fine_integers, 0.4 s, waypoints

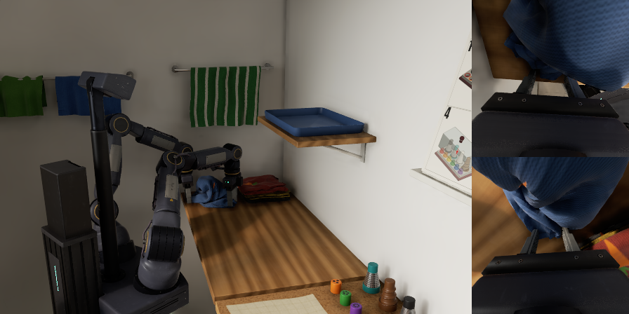R 566 1 20, 0 0 -100, 90 43 0, 48. L 461 177 17, 5 -3 -100, -53 -85 0, 58. Base. Camera -683 -1294 729, 67 69 -27, 71 -70 -1
56632,58,1983,-16766,-26555,-34,4769,46077,17737,1696,30074,-8569,812,5847,0,0,0

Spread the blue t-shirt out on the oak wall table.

56589,19,1597,-16775,-26561,-61,4968,46127,17716,1420,30075,-8571,808,5846,1,-2,0
